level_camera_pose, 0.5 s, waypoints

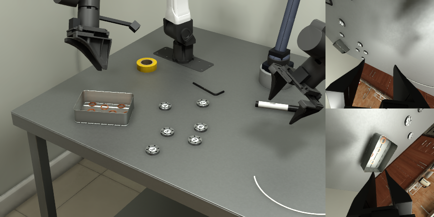R -163 658 1274, -3 81 -59, 54 -48 -69, 28. L 280 674 1083, -64 77 -4, 54 40 -74, 75. Camera 771, 0 53 85, 100 0 0
R459664568497581441554452431028 L570669521436577496554540426075

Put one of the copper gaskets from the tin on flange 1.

R463670559494586449592486464028
